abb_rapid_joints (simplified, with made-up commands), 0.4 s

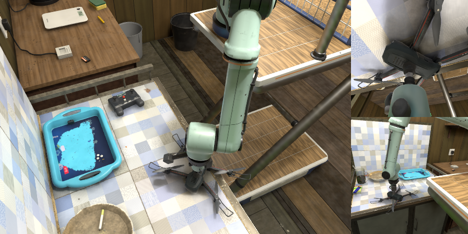R joints -55 68 0 100 -1 12 64, 610 327 730, 0 0 -100, -14 -99 0, 40. Camera 872 731 1533, -28 -61 -74, -91 42 0
MoveAbsJ [-55.0,67.8,0.4,99.7,-1.1,12.4,64.2], v10, fine, tool0;
g_MoveTo 40.0;

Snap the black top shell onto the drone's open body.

MoveAbsJ [-55.0,67.8,0.5,99.7,-1.0,12.4,64.2], v10, fine, tool0;
